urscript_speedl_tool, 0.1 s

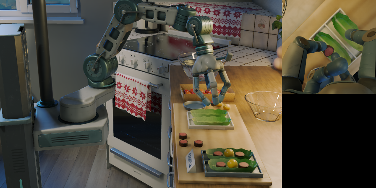R 252 486 1318, 18 93 -32, -98 19 -1, 22, tips 0 -21 156, 58 0 157, 0 20 159, 23 0 98. Base. Camera 566, 0 33 94, 100 0 0

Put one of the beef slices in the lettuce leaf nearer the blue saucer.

speedl(in_tool([0.000, 0.000, 0.000, 0.00, 0.00, 0.00]), a=5)
rq_move(244)
set_thumb([0.000, 0.000, 0.000])
set_index([0.000, 0.000, 0.000])
set_middle([0.000, 0.000, 0.000])
set_ring([0.000, 0.000, 0.000])
set_base([0.000, 0.000, 0.00])
